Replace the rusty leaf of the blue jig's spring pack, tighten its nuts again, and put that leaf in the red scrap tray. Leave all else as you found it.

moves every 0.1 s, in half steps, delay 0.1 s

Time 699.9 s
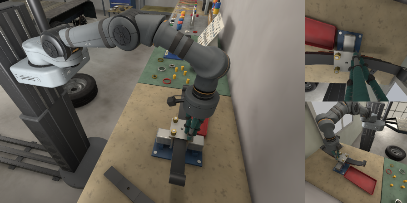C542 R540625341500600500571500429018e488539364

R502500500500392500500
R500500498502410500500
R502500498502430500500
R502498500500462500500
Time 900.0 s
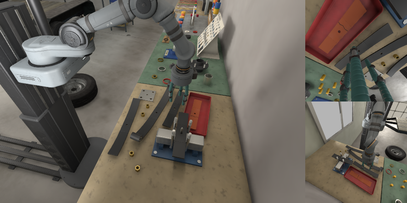C542 R540648416504599511462512408064e496531409

R502540520
R501524506500500498500
hold
hold
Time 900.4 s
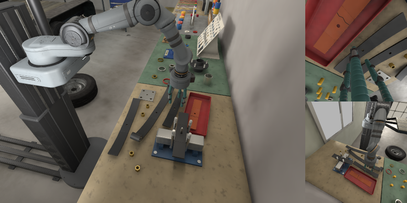C542 R541656420505599511461512409064e499538413

hold
hold
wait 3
R500500498
hold
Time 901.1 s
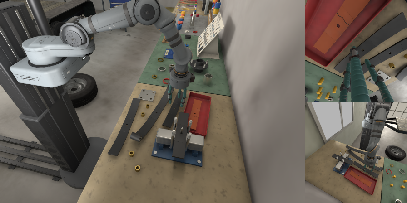C542 R541656420505599511461513409064e498538413

hold
hold
R500514502
R501530504
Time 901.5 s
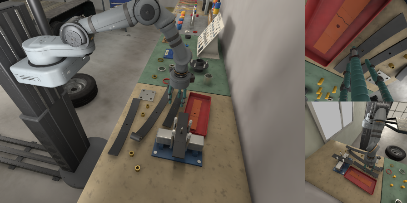C542 R541656420505599511461513409064e498538413

R501532504
R500526502500500500485
R500514498
hold
